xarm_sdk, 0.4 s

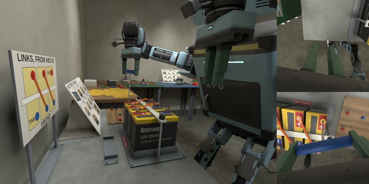R 490 -266 323, 0 0 -100, 21 -98 0, 99. L 470 176 334, -1 0 -100, -34 -94 1, 20. Base. Camera 751 364 352, -44 -88 -19, -90 44 5
right.set_servo_cartesian([489.8, -265.8, 323.1, 179.8, 0.2, 11.9])
right.set_gripper_position(766)
left.set_servo_cartesian([470.4, 176.3, 333.9, 179.7, 0.3, -20.0])
left.set_gripper_position(153)
base.move(0.0, 0.0, 0.0)

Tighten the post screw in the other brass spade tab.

right.set_servo_cartesian([490.1, -265.3, 323.0, 180.0, 0.2, 65.9])
right.set_gripper_position(689)
left.set_servo_cartesian([470.4, 176.0, 333.7, 179.7, 0.3, -20.1])
base.move(0.2, 0.0, 0.0)
